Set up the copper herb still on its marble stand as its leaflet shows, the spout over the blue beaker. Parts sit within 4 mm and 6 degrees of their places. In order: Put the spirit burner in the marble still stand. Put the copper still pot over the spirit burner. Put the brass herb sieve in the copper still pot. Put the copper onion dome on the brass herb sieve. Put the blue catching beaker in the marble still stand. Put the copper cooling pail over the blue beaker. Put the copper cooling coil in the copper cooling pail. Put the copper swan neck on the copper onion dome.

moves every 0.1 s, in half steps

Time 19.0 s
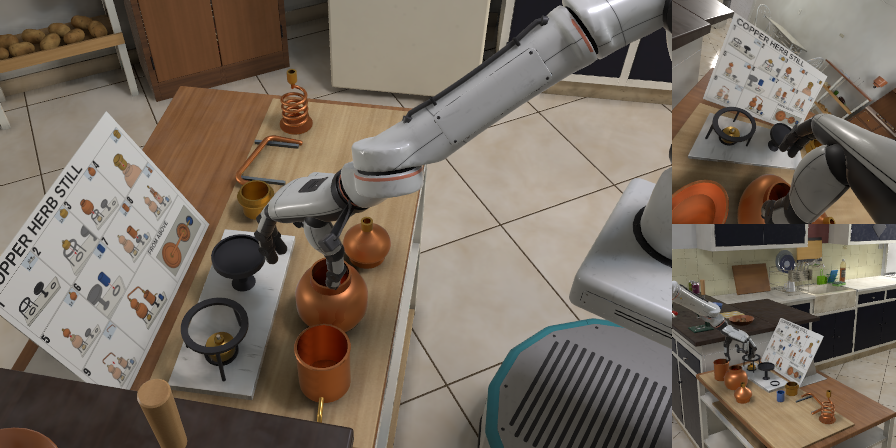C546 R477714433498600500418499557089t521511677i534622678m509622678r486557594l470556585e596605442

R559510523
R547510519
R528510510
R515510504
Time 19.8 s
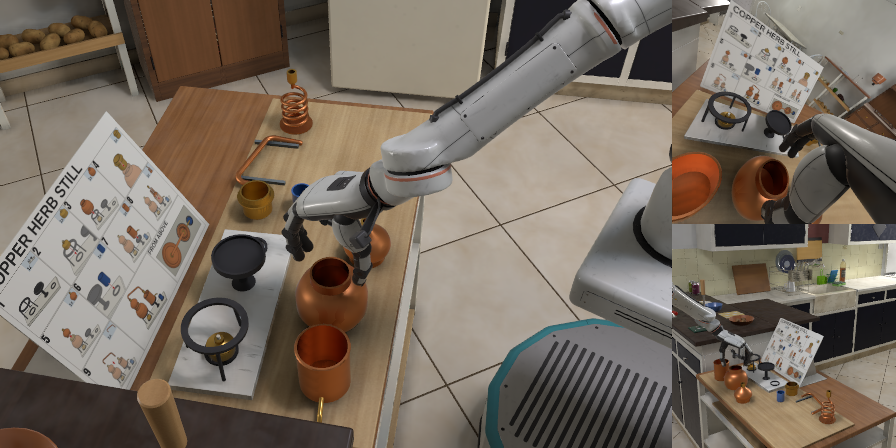C546 R486718436499600500418499557089t521511677i534621678m509622678r486557594l470556585e603601445

R503500500t500503500i500497500m500497500
R502512501t500505500i500495500m500495500
R502524501501500498500m500495500
R502530501t500504500i500495500m500495500
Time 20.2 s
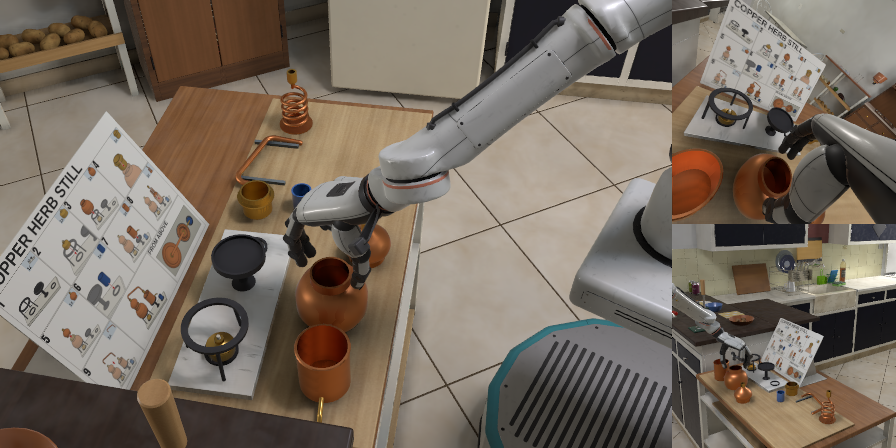C546 R486721436500600500418500557080t521516677i534617678m509617678r486557594l470556585e601602444

R500526500500500500500t500504500i500495500m500495500
R502516501t500504500i500495500m500495500
Rt500504500i500495500m500495500
R504498501t500504500i500495500m500495500
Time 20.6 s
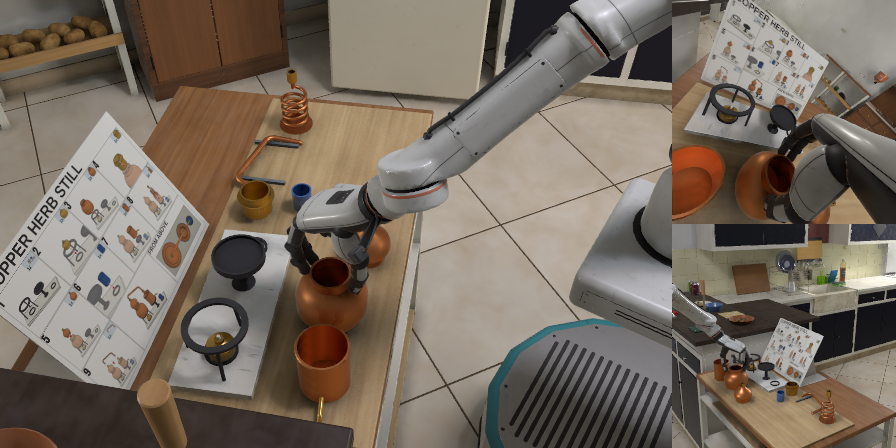C546 R485724436500600500418500557069t522520677i534610678m509611678r486557594l470556585e599603444

Rt500504500i500495500m500495500
Rt500504500i500499500m500495500
Rt500504500m500500499
Ri500497499m500498499
Rt501512498i499492499m500493498r500500496l501500497
Rt501520496i499488498m500489497
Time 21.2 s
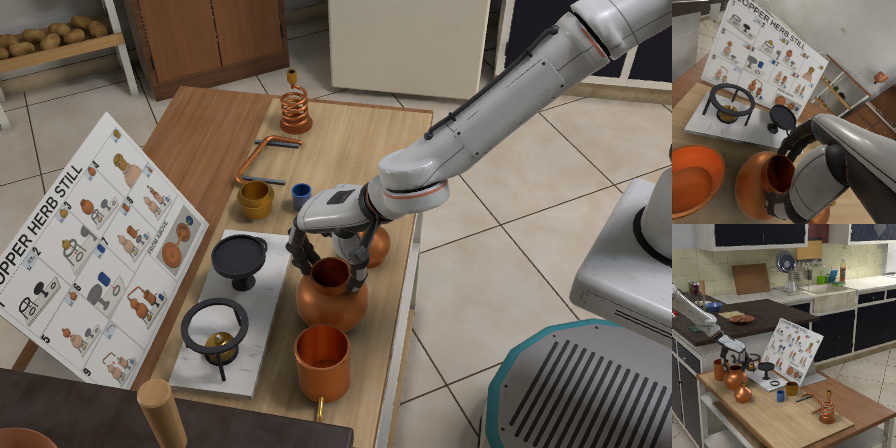C546 R486724436500600500418500557063t522524677i534608678m509608678r486557593l470556584e599603444

Rt501522496m500488497r500500496l501501496
Rt501523496i499487498m500488497r500500496l501501496
Rr500500496
R502496501r500501496l500501497
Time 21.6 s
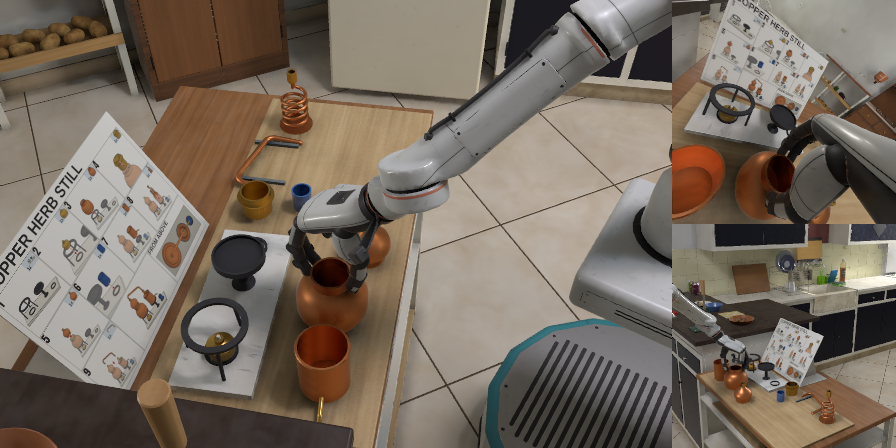C546 R486725436500600500418500557061t521524676i534607678m509607677r486557587l470557579e599603444

R502486501r500501496l500501497
R500472500
R488450495r499501496l500501497
R473432488
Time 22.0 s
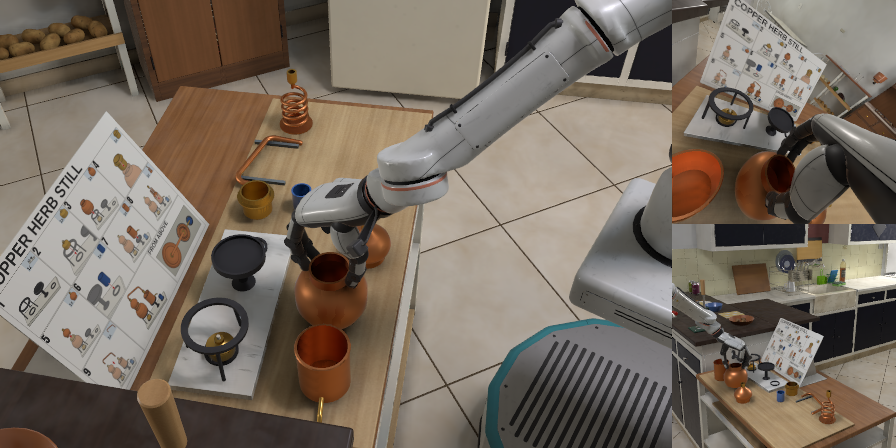C546 R485719436500600500418500557061t521524676i534606678m509607677r486558583l470558575e601602444

R457422482t502523496r499501497l500501497
R446418481r500502498l500501498
R440422478
R433428475
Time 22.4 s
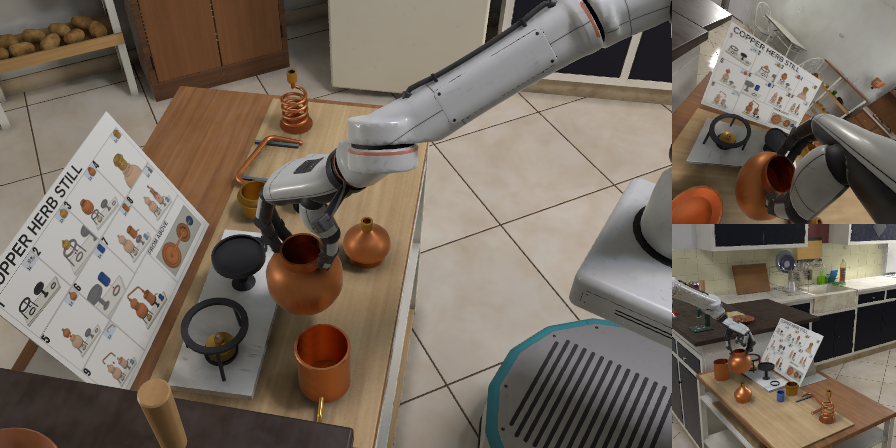C546 R473703432500600500418500557061t521524676i534606678m509607677r486560580l469559573e597604443

R425446468r499502499
R417464465
R413484458
R414498456
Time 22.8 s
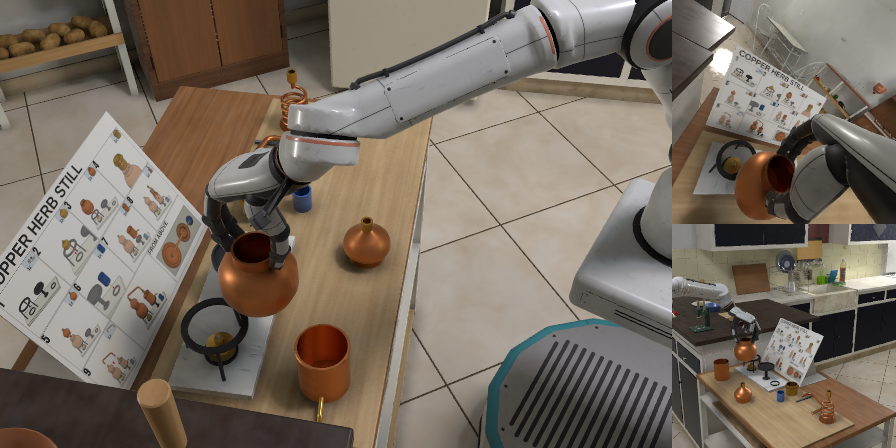C546 R456695424502600501418501557061t521524676i534606678m509607677r485561579l469560572e583614438

R417508456
R430510462
R454510474
R478506486
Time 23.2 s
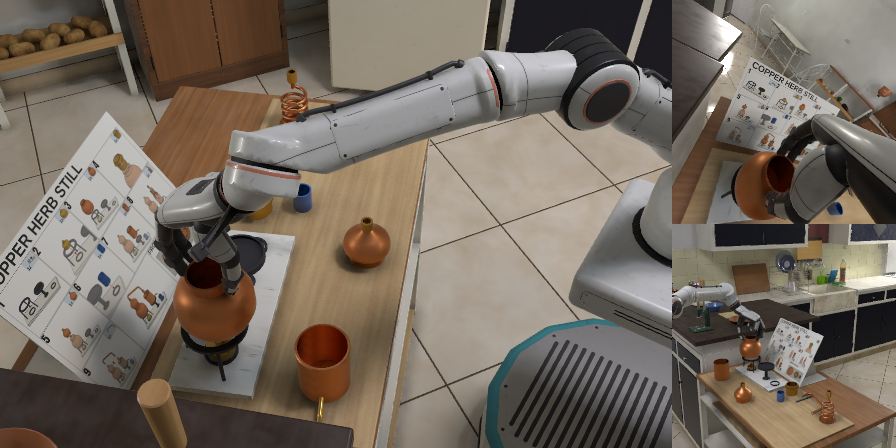C546 R440699415502600501418501557061t521524676i534606678m509607678r485561579l469560572e569631432

R493500496
hold
hold
R504494501499500502500
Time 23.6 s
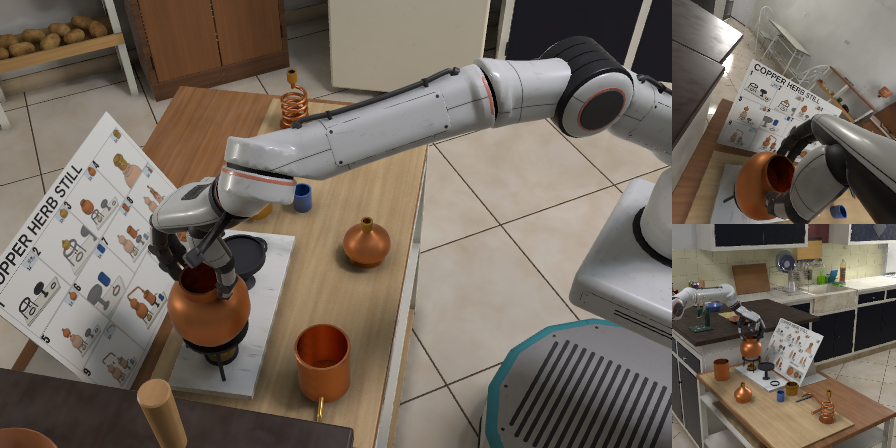C546 R439700415501600500418500557061t521524676i534606678m509607677r485561579l469560572e568632432

hold
hold
R502496501
R502500501
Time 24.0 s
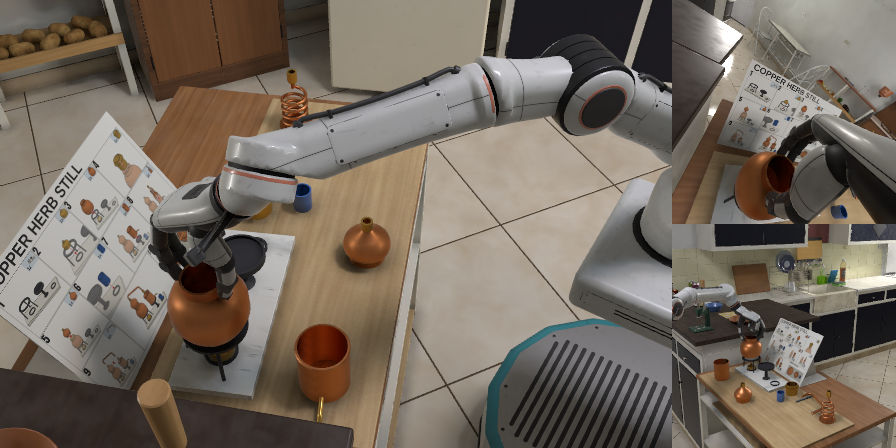C546 R439699415500600500418500557061t521524676i534606678m509607678r485561579l469560572e568632432

R502502501
R504504501
R504504501
R503506500
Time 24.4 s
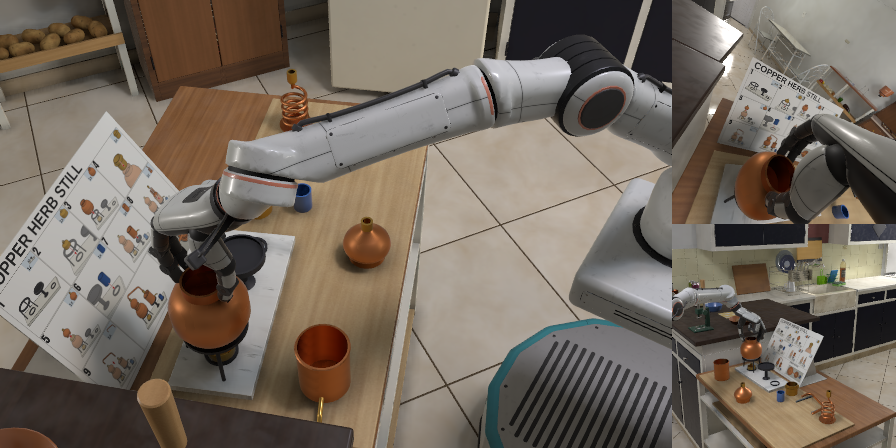C546 R439701415500600500418500557061t521524676i534606678m509607677r485561579l469560572e568632432

R502504501
R503504500
R504502501
R504502501
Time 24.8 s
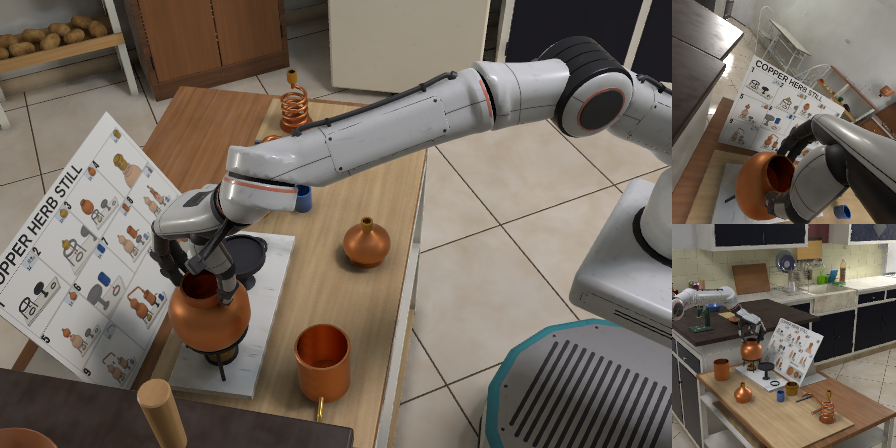C546 R439703415500600500418500557061t521524676i534606678m509607678r485561579l469560572e568632432

R503500503
hold
Rt503523496m499489498
R503498500
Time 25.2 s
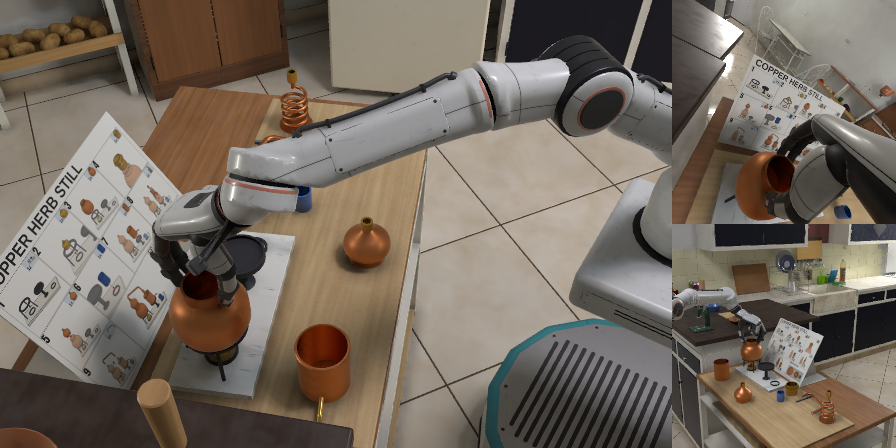C546 R439704415500600500418500557061t522524676i534606678m509607678r485561579l469560572e568632432

hold
Rt502517498i499491499m500492498
Rt500506500i500497500m500497500
Rt500499500i500501500m500501500
R503496500t500499500i500501500m500501500
R503494500t500499500i500502500m500502500
R504484501t500498500i500502500m500502500
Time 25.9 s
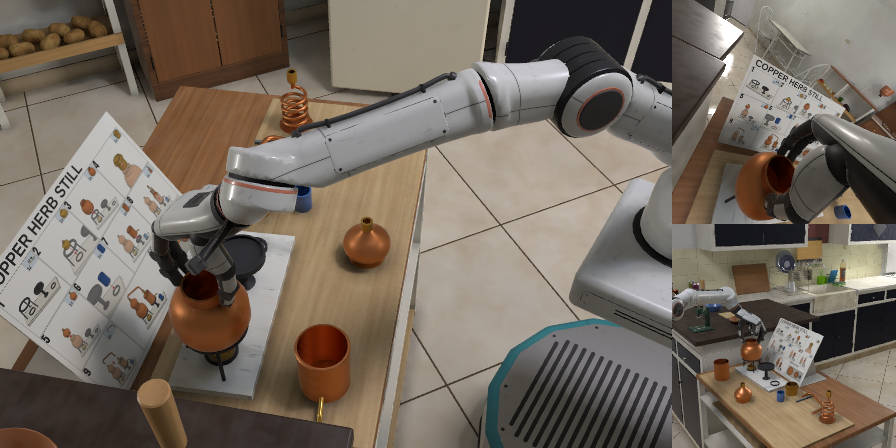C546 R439703415500600500418500557066t522522677i534609678m509609678r485561579l469560572e568632432

R504474501t500495500i500506500m500506500r500499502l500499502
R507462511t500493500i500508500m500508500r500500505l500500504
R509460526t500495500r500499506l500498505
R515474557t500498500r501495506l502497508
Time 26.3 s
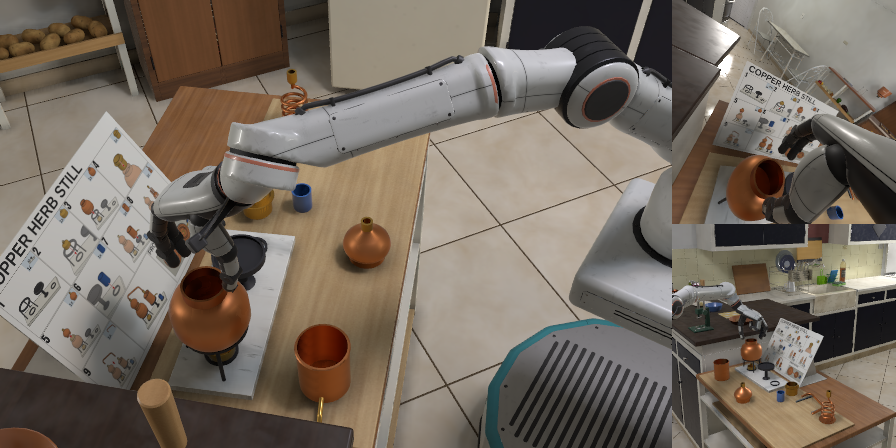C546 R440696419500600500418500557080t522515677i534617678m509617678r485560585l468558577e569630433

R519498584r501496506
R519514602500500500500r500501505l501500504
R517520604r500501505l500500503
R515526604r500500503
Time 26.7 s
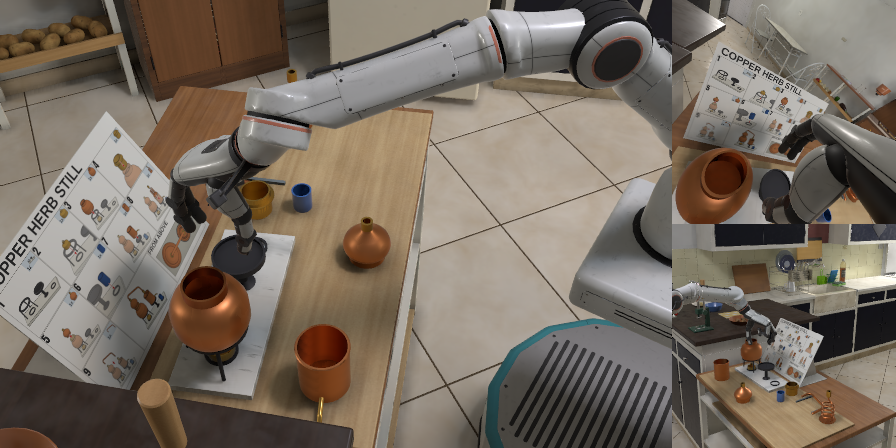C546 R443700440500600500418500557080t522515677i534617678m509617678r486558592l469556583e574622442

R512528604502500501500r500499502
R513530605r500500501l501499501
R512530601
R512532604502502501500r500500501
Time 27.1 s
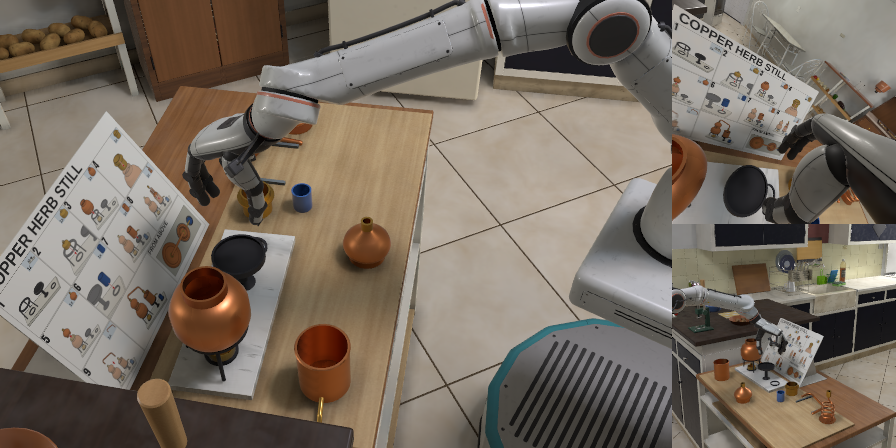C546 R445706460500600500418500557080t522515677i534617678m509617678r486557593l470555585e576619451

R510534603502502504500
R510534600502500504500
R510538603
R511542598
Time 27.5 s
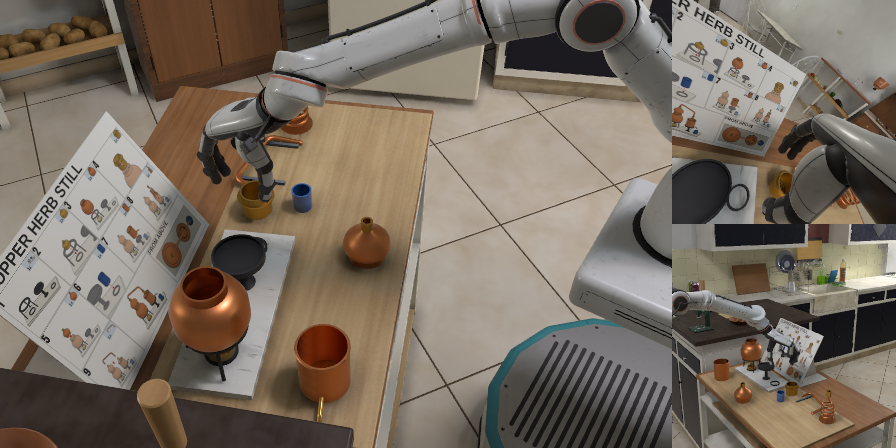C546 R446716485499600501418498557080t522515677i534617678m509617678r486557594l470555585e576619459

R511546593
R513556581503500503500
R511562564
R509552536
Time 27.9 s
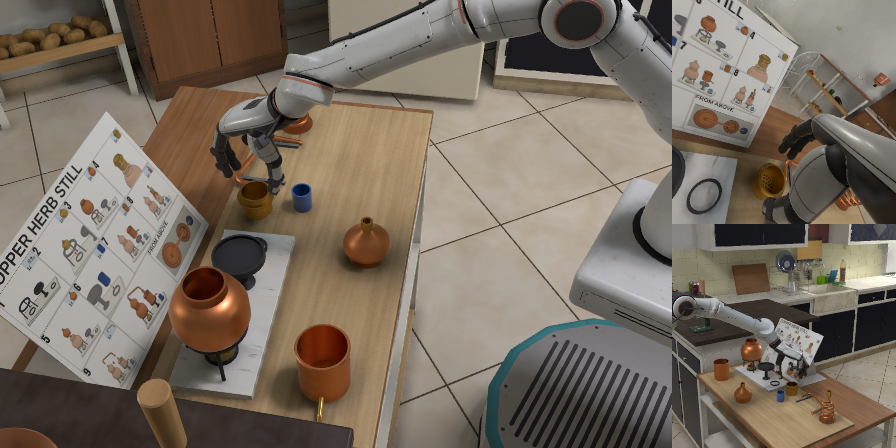C546 R448728501498600502417498556080t522515677i534617678m509617678r486557594l470555585e573623466

R504534514
R503514503
R503504500
hold
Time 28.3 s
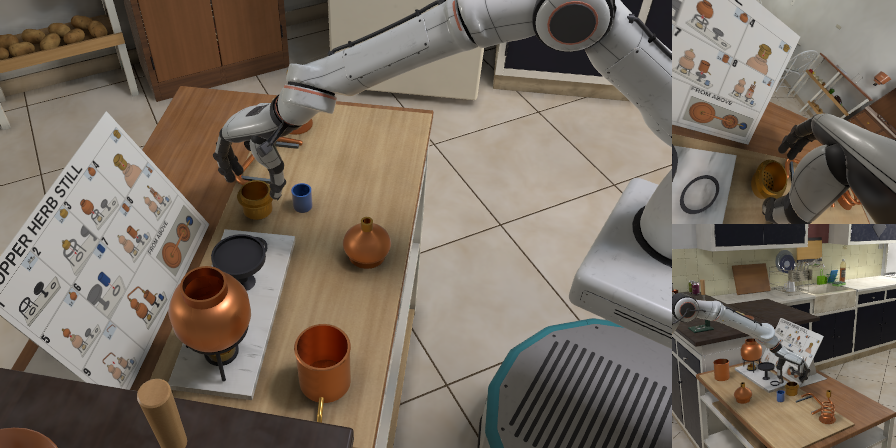C546 R448732501498600502418497556080t522515677i534617678m509617678r486557594l470555585e572624467

hold
hold
R502506501499502502500t500503500i499497500m500497500
R502516501t500505500i499495500m500495500
R502524501i500495500m500495500
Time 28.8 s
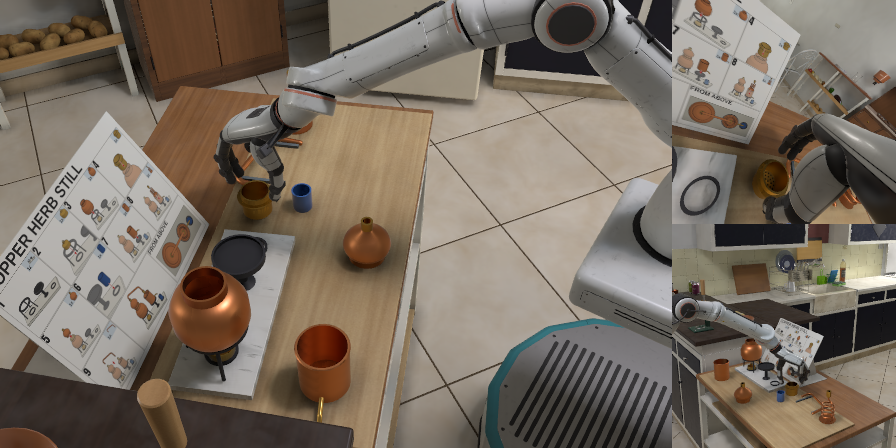C546 R448733501497600502418497557077t522517677i534615678m509616678r486557594l470555585e571625467

R503520500t500504500i500495500m500495500
R503510500t500504500i500495500m500495500
R503502500t499504500i500495500m500495500
Rt499504500i500495500m500495500
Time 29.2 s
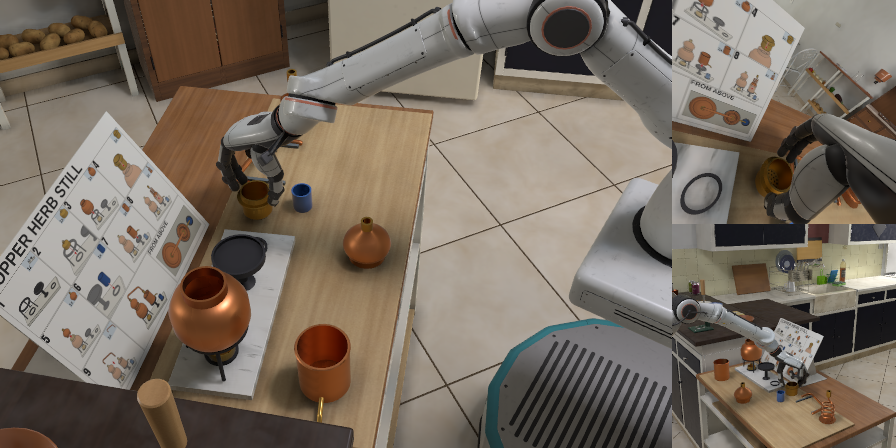C546 R448737501497600502418497557064t522523677i534608678m509608678r486557594l470555585e570626467

Rt500504500i500495500m500495500
Rt500504500i500495500m500495500
Rt500504500i500495500m500494500
Rt500499500i500495500m500499500
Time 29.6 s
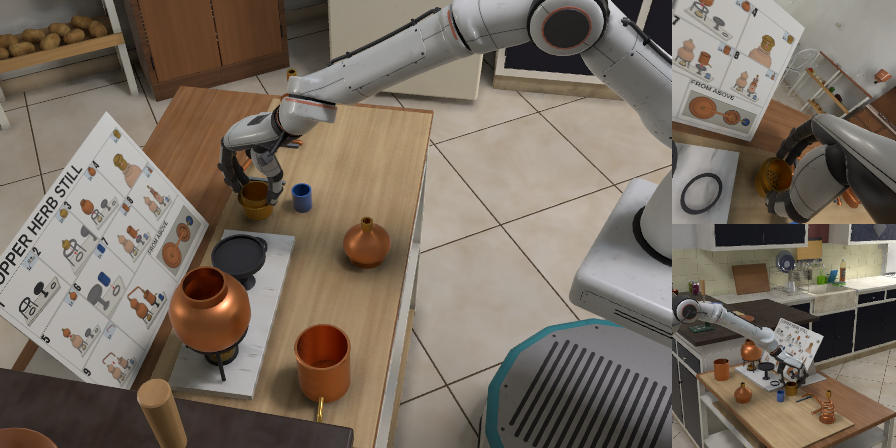C546 R448737501497600502418497557056t521526677i534603678m509604679r486557594l470555585e570626467

Rt500501500i500499500m500498499
Rt500507499i500499499m500497498r500500499l500500499
Rt501513498i499497499m500495498r500500496l501500496
Rt501515498i499495499m500493498
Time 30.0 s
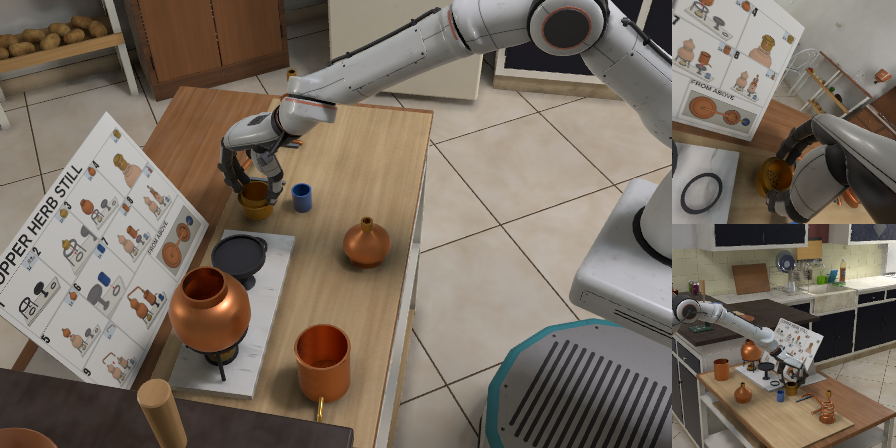C546 R448737501497600502418497557053t521527676i534602678m509602677r486557591l470555582e570626467

Ri499493499r500500496l501501496
R502494501r500500496l501501496
R502484501r500500496
R503468497m500494499r499501496l500501497
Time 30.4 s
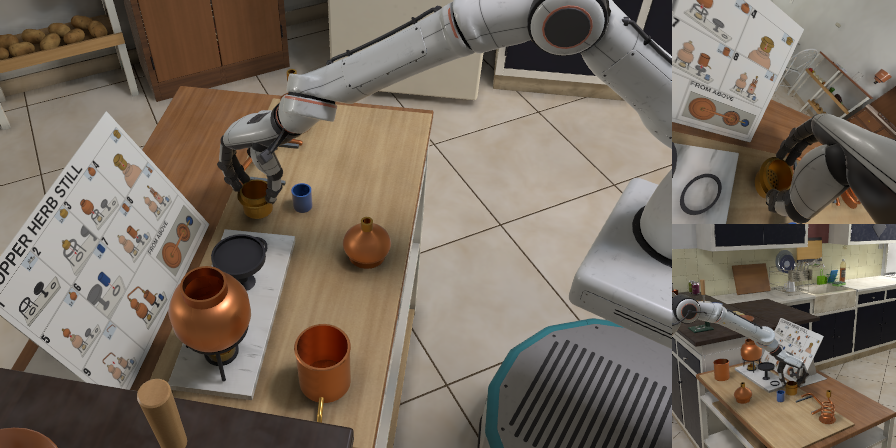C546 R448735501497600502418497557052t521528677i534601678m509602677r487557586l471556578e571626467

R501444480r499501496l500501497
R499426457
R500420438r500501496l500501497
R501422425
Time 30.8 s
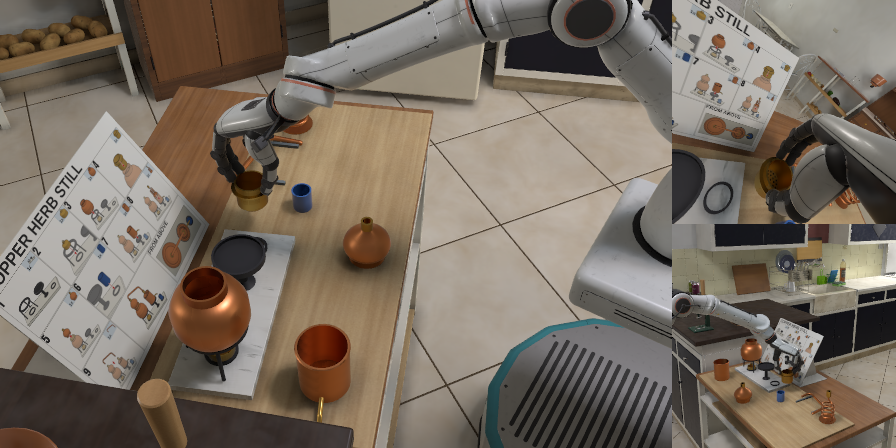C546 R448720491497600502418496557052t521528677i534601678m509602678r486558582l469558574e575620463

R499424418
R500428416r500502498l500501498
R501430412
R501434415
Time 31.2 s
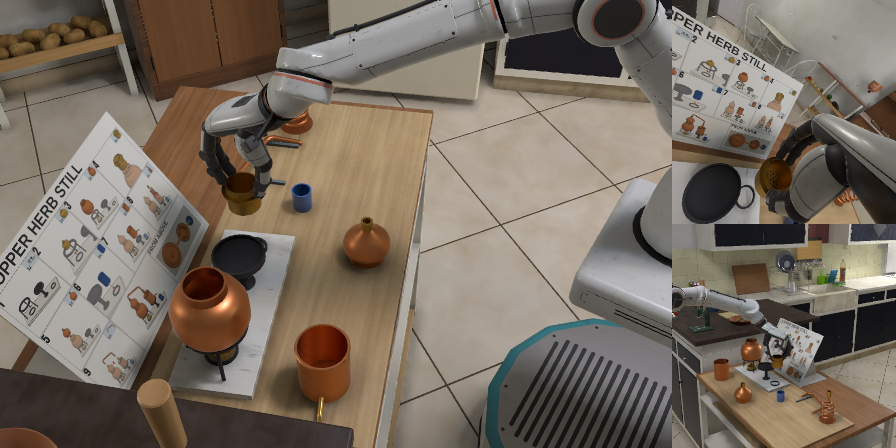C546 R447705473497600502418496557052t521528677i534601678m509602678r486560580l469559572e579616456

R499434411r499502499
R498434409
R498436407
R496442405
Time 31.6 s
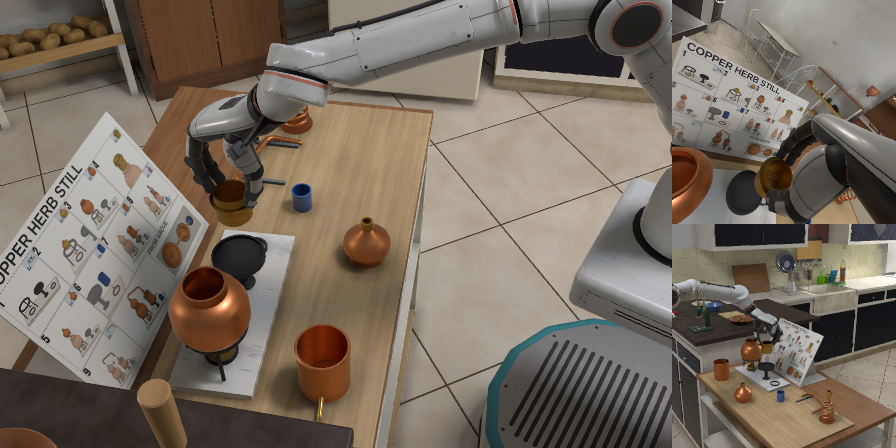C546 R446692453497600502418496557052t521528677i534601678m509602678r486561579l469559572e581614449

R495450407
R491454401
R487464400
R484476398500498500500
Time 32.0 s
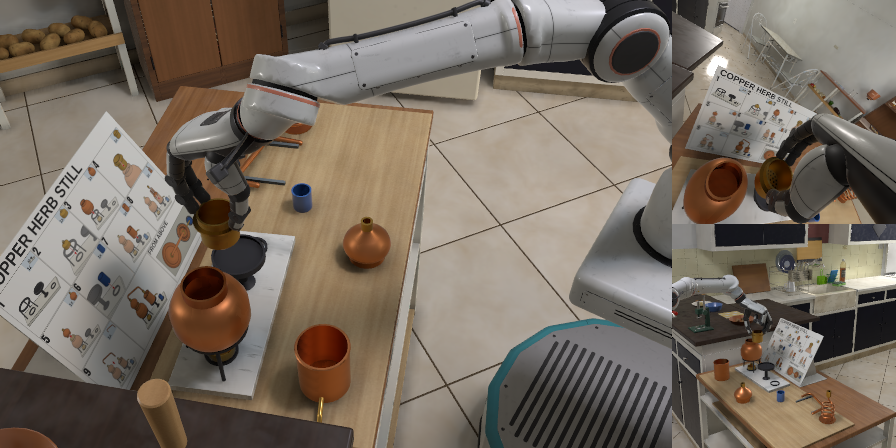C546 R444683431497600502418496557052t521528677i534601678m509602678r486561579l469559572e578618441

R480492402
R480504415
R484514442
R492516469
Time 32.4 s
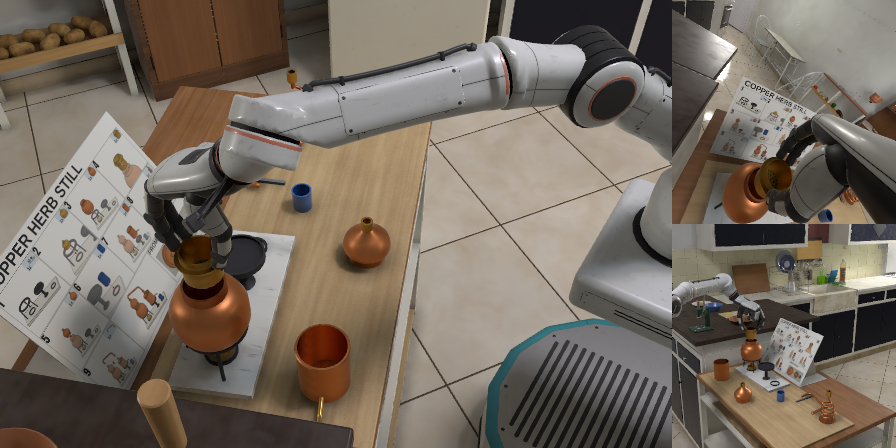C546 R439685416497600503418496557052t521528677i534601678m509602678r486561579l469559572e570629432

R499510492
hold
hold
hold
R502498501
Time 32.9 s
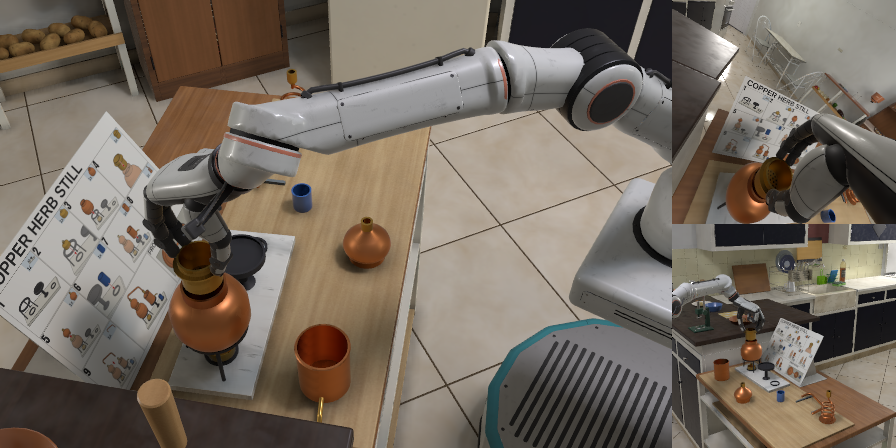C546 R439686415497600502418496557052t521528677i534601678m509602678r486561579l469559572e570630431

R500502503
R500506503
R500508503
R502508501
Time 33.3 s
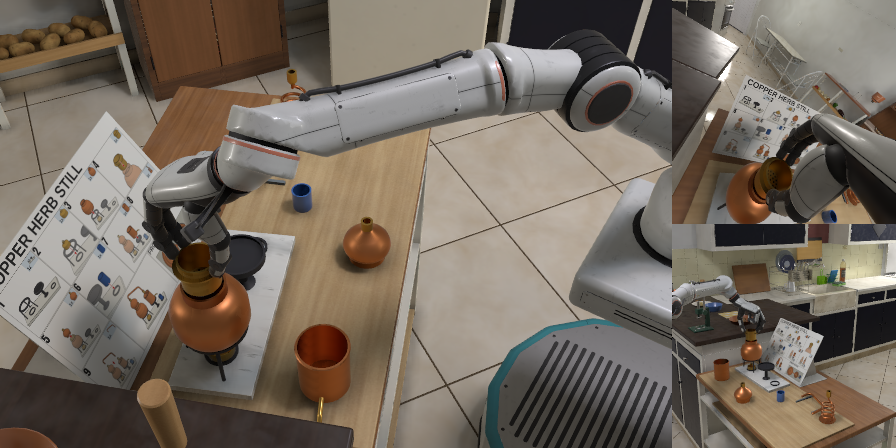C546 R439688415497600502418496557052t521528677i534601678m509602678r486561579l469559572e569630432

R504510501
R504510501
R503508500
R503506500500500500500
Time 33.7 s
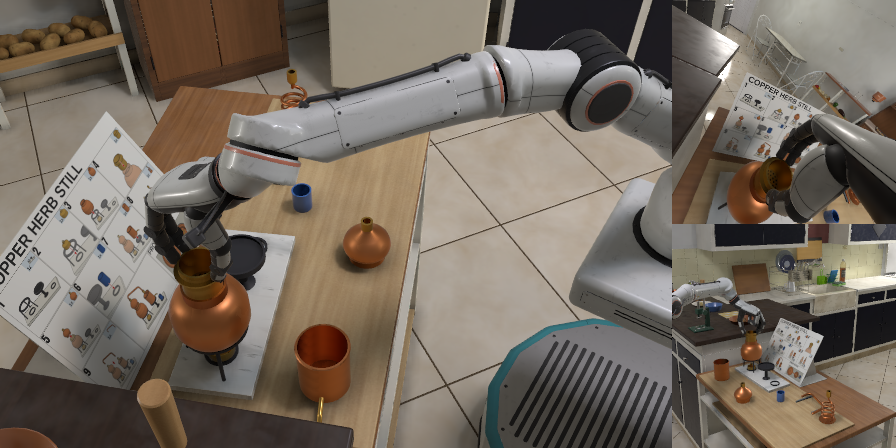C546 R439690415497600502418496557052t521528677i534601678m509602678r486561579l469559572e569630432

R504508501
R504508501
R503508503
R502508501
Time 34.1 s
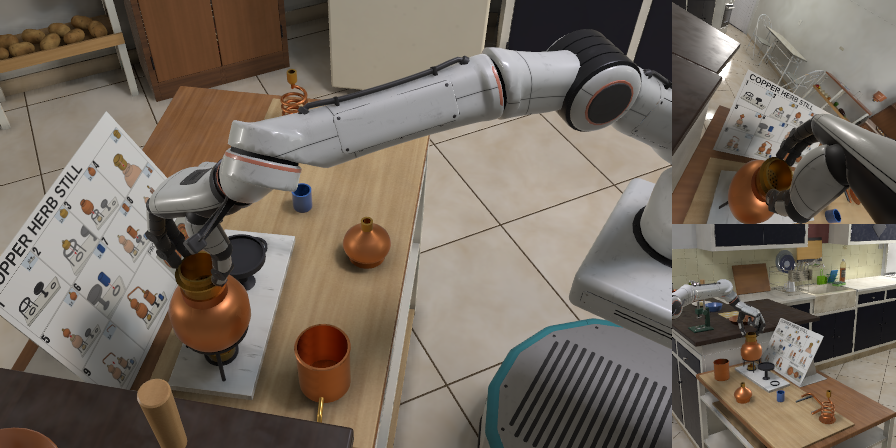C546 R439693415497600502418497557052t521528677i534601678m509602678r486561579l469559572e569630432

R503508500
R503508500
R504508501
R504510501
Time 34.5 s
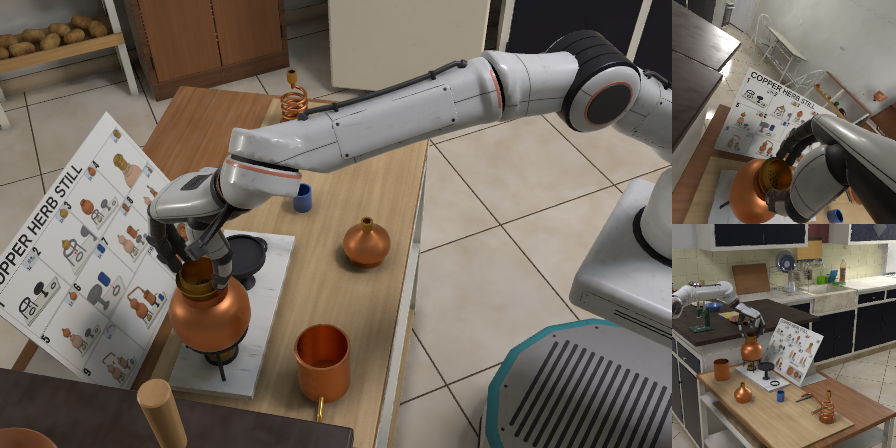C546 R439695415497600502418497557052t521528677i534601678m509602678r486561579l469559572e569630432

R504508501
R503508500
R503506500
R503506500
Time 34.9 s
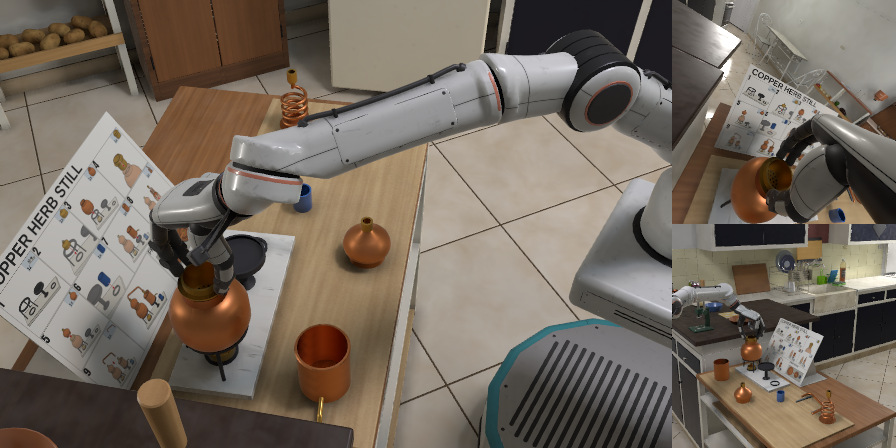C546 R439697415497600502418497557052t521528677i534601678m509602678r486561579l469559572e569630432

R503504503
R503502503
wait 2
Rt501508499i500496499m500496499
Rt500501500i500499500m500499500
R503496500t500499500i500501500m500501500
R503494500t500499500i500502500m500502500
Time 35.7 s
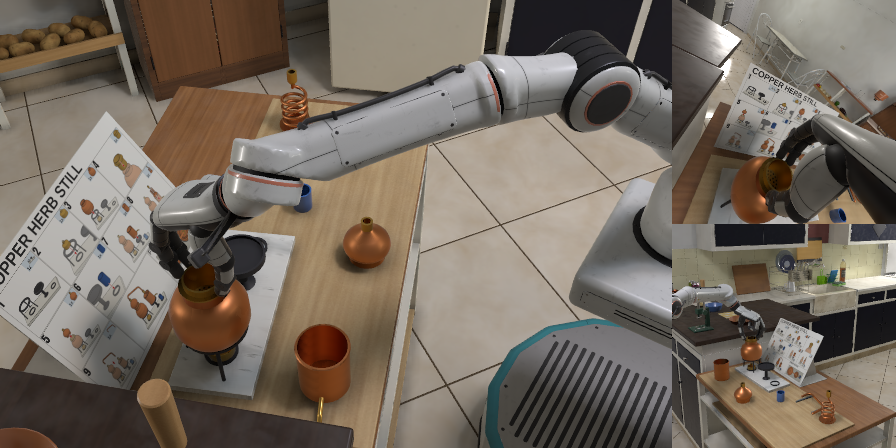C546 R439698415497600502418496557054t521526677i534602678m509602678r486561579l469559572e569630432

R503484500t500498500i500502500m500502500
R507476504t500498500i500503500m500503500
R521476518t500493500i500508500m500508500r500498503l501498503
R537486537t500489500i500513500m500513500r500498505l500498505
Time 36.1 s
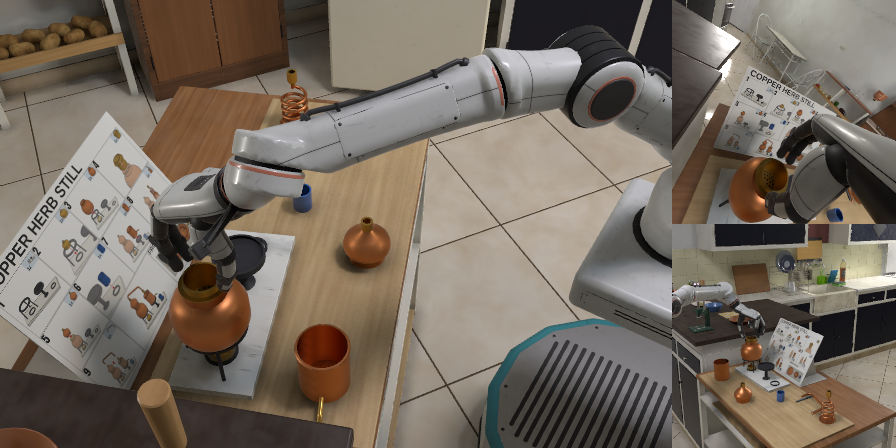C546 R440695417497600502418496557062t521523677i534606678m509607678r486561580l469559573e571628432

R556498558t500485500i500516500m500516500r500497510l501496506
R573510569t500484500i500517500m500517500l501498507
R581518571500500497500t500484500i500516500m500516500r500500505l501500505
R582520567t500491500r500500503l500501504
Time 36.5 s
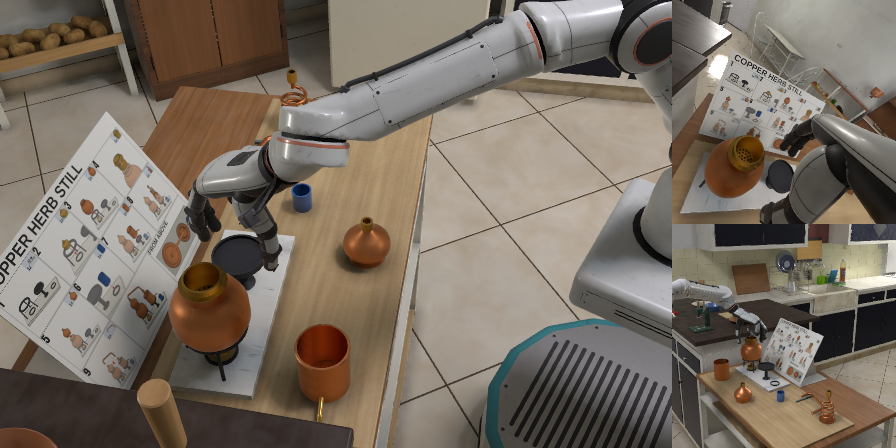C546 R454697430497600502418496557102t521504677i534628678m509628678r486558590l469555581e584613440

R582526567500502497500r500500503l501500503
R581528565
R581530565r500499502l501500502
R582532564498500496500
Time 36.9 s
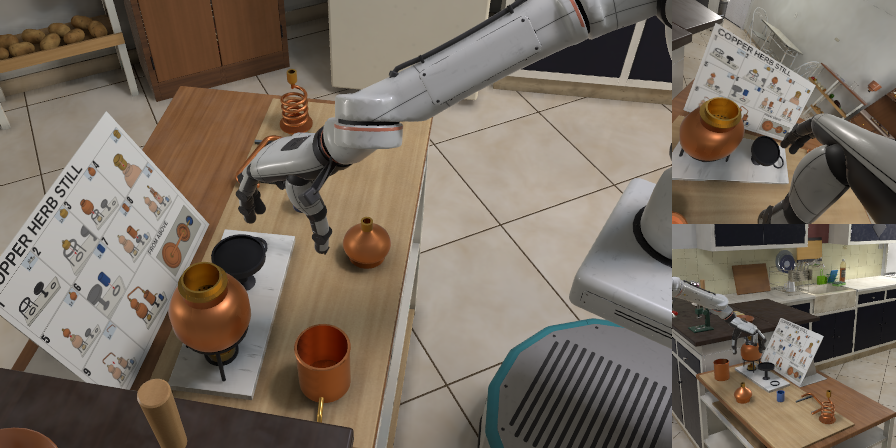C546 R471704444497600501418497557111t521500677i534633678m509633678r486558593l470555584e598603447

R582536564
R581538563r500500501
R579540561501502496500
R578540560
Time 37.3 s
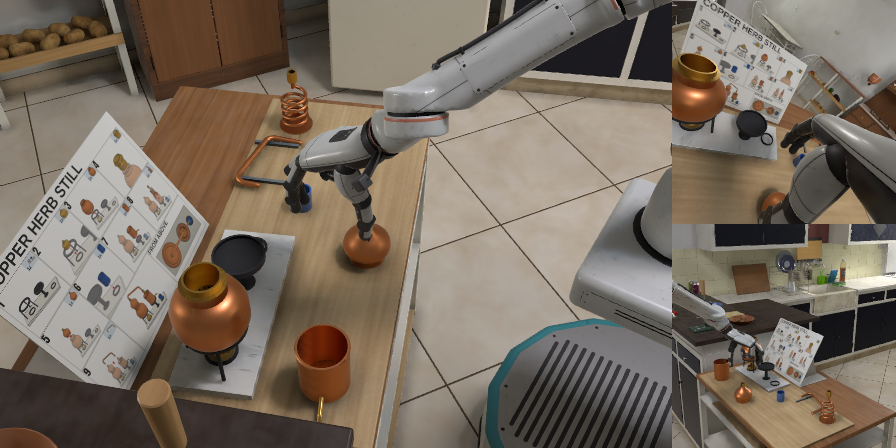C546 R488712458499600500418499557111t521500677i534633678m509633678r486557594l470556585e609598451

R572540558
R566538553
R546530536
R526522519
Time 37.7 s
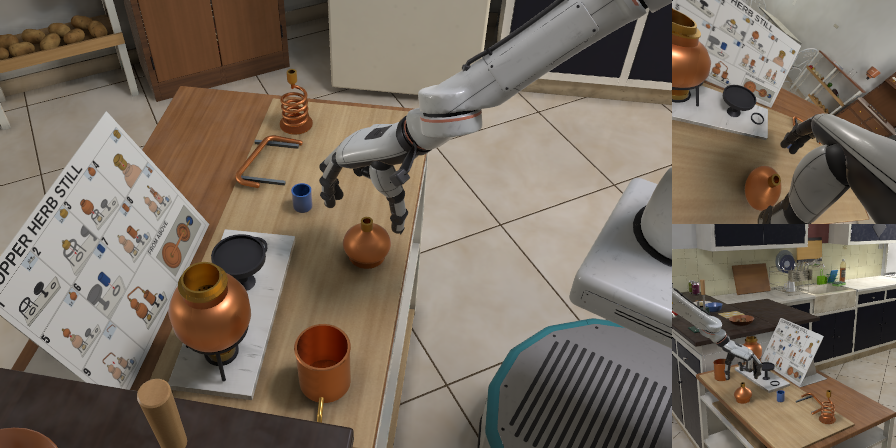C546 R501720468500600500418499557111t521500677i534633678m509633678r486557594l470556585e616596454

R511510509
R503502503
R502498501498500499500
hold
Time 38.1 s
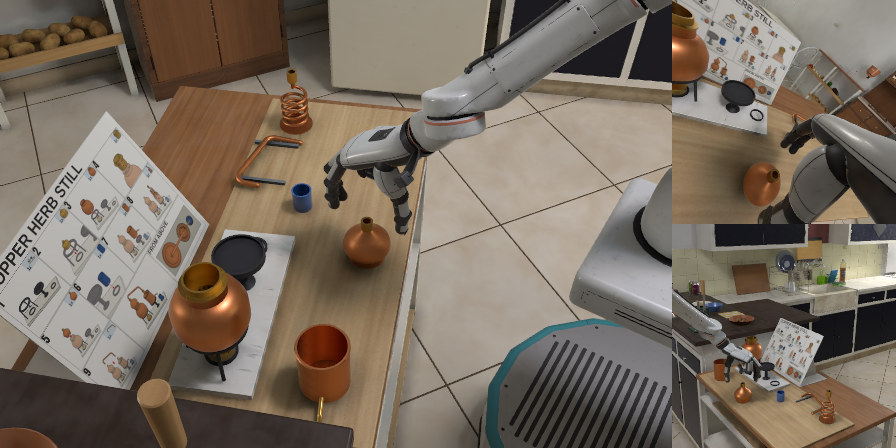C546 R502722469500600500418500557111t521500677i534633678m509633678r486557594l470556585e616596454

R502498501500500500500
hold
hold
R502508501t500501500i500498500m500497500
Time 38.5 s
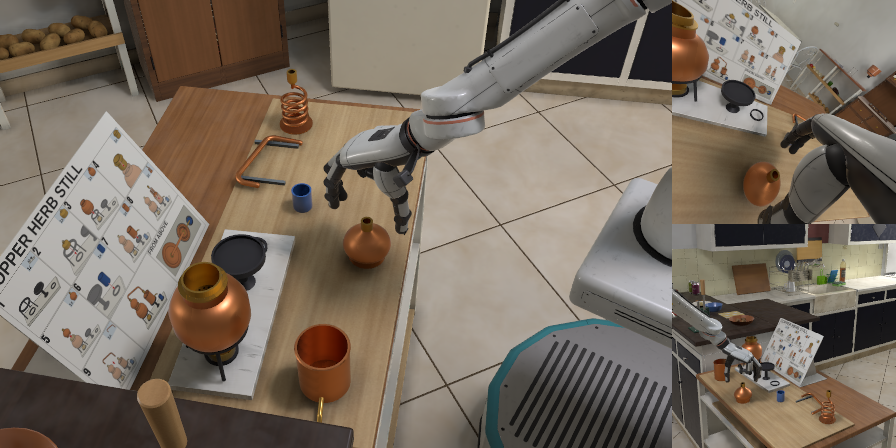C546 R502722469500600500418500557111t521500677i534633678m509633678r486557594l470556585e616596454

R500522500t500504500i500495500m500495500
R499544502
R499560502t500504500i500495500m500495500
R500568503t500503500i500495500m500495500
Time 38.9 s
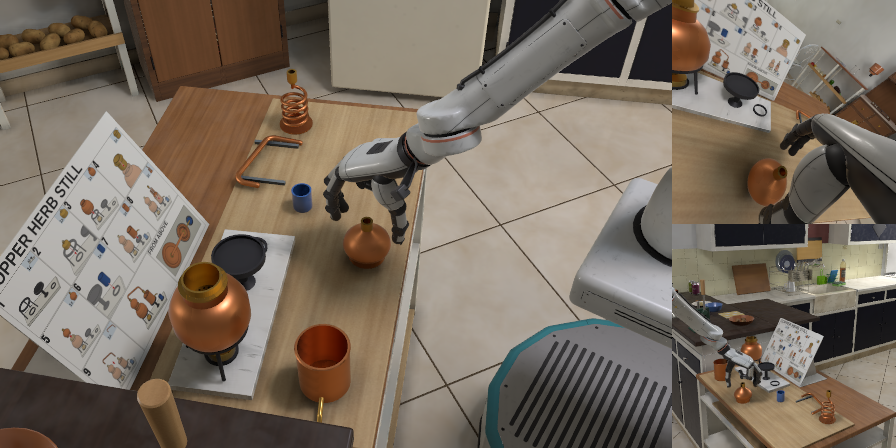C546 R502731469501600500418501557102t521504677i534627678m509627678r486557594l470556585e609598454

R502566501500500503500t500503500i500495500m500495500
R503548500t500503500i500495500m500495500
R503530500t500504500i500495500m500495500
R502510501i500495500m500495500
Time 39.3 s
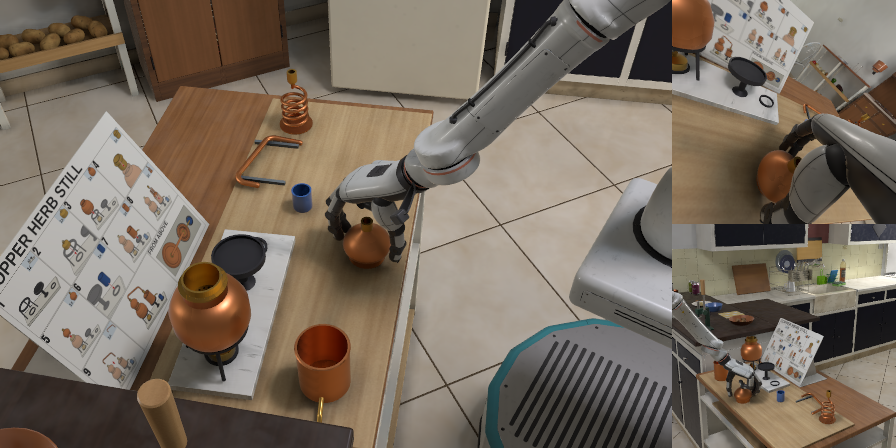C546 R502742469500600500418500557092t521507677i534621678m509621678r486557594l470556585e601601454

Rt500504500i500495500m500495500
Rt500504500i500495500m500501500
Rt500504500i500495500m500502500
Rt500499500i500499500m500499500
